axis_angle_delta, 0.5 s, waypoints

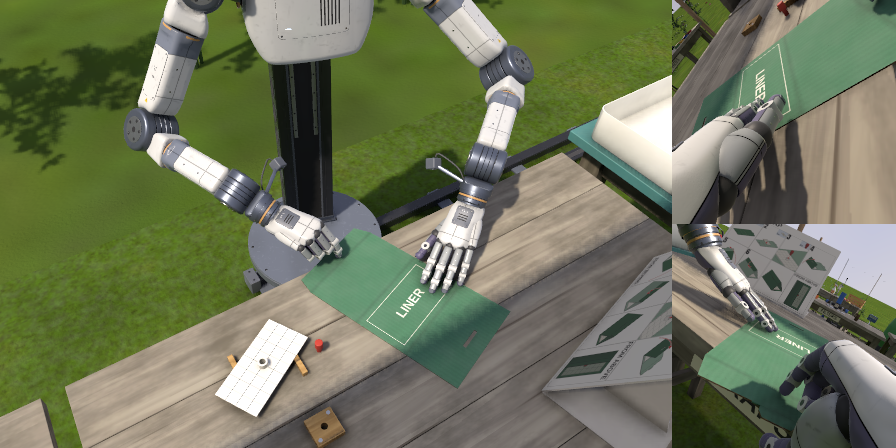R 522 -66 7, 18 47 -86, 70 56 45, 25, tips 15 19 124, 15 75 125, 6 43 75, -10 40 66, -22 39 60. L 582 173 -25, 9 -7 -99, -74 66 -11, 32, tips 55 -104 74, 27 -145 95, 4 -156 99, -18 -145 97, -39 -121 88. Base. Camera 1267 -221 923, -66 15 -74, 23 97 -1

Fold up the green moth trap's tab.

right position: 1.2 0.7 0.5; rotation: -0.62 0.78 0.01 16.2; thumb: 0.0 0.0 0.0; index: 0.0 0.0 0.0; middle: 0.0 0.0 0.0; ring: 0.0 0.0 0.0; little: 0.1 0.0 -0.1
left position: -0.2 0.2 -0.4; rotation: 0.52 0.85 -0.03 1.4; gripper: 1.6; thumb: 0.0 0.0 0.0; index: 0.0 0.0 0.1; middle: 0.1 1.2 1.3; ring: 0.0 0.2 0.2; little: -0.1 -0.3 -0.3
base: 0.0 0.0 0.0
